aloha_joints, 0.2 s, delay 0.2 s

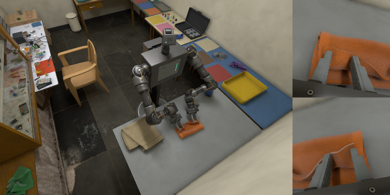R joints 64 11 -111 107 -64 -95 -3, 514 -66 808, 89 8 -45, 5 -100 -6, 34. L joints 52 24 -122 110 79 -62 -142, 519 101 808, 87 -20 -45, -19 -98 6, 34. Torso joints 733. Base. Camera 791 -600 2038, -49 28 -83, 49 87 1
[0.906, 0.416, -2.138, 1.917, 1.377, -1.086, -2.478, 0.31, 1.120, 0.199, -1.945, 1.875, -1.125, -1.664, -0.054, 0.31, 0.733, 0.000, 0.000, 0.000]

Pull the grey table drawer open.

[0.888, 0.440, -2.115, 1.936, 1.374, -1.067, -2.501, 0.31, 1.109, 0.221, -1.932, 1.900, -1.125, -1.680, -0.071, 0.31, 0.732, 0.000, 0.000, 0.000]
